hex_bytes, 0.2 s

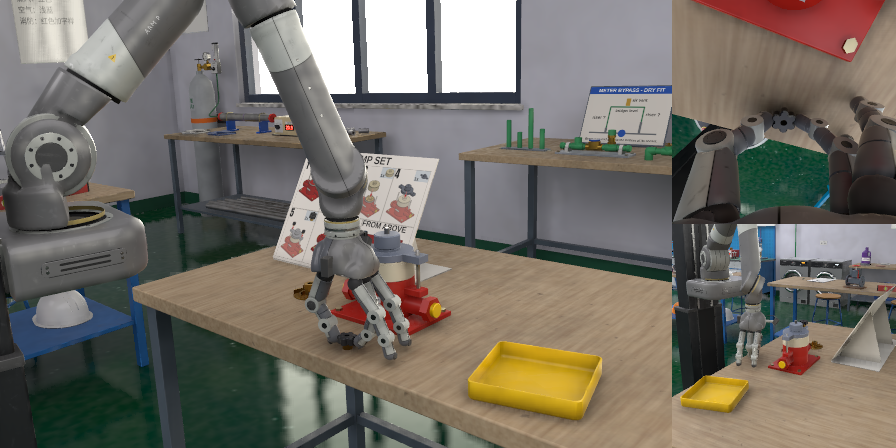R -5 456 1117, -1 100 0, 87 1 -49, 28, tips 0 -27 176, 30 94 176, 0 24 178, -30 95 176. Base. Camera 484, -1 23 97, 100 5 0

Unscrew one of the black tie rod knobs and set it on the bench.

8007FE7F3800800800C8E8007DF803800800800800820803800800800800800800
